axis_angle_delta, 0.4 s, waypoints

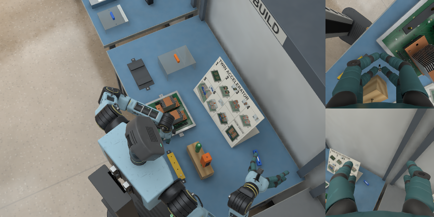R 415 -352 1465, 92 11 -37, 20 -96 21, 112, tips 19 -66 131, 19 66 131, -19 66 131, -19 -66 131. L 314 142 944, 0 -1 -100, 83 56 0, 0, tips 19 7 131, 19 -7 131, -19 -11 131, -19 11 131. Base. Camera -147 -396 2907, 26 32 -91, 77 -64 -1

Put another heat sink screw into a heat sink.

right position: 0.0 0.1 0.0; rotation: -0.07 0.65 -0.75 0.1
left position: 5.1 13.1 1.2; rotation: 0.01 0.00 1.00 30.5; thumb: 0.0 0.0 0.0; index: 0.0 0.0 0.0; middle: 0.0 0.4 -0.1; ring: 0.0 -0.3 0.0
base: 0.0 0.0 0.0
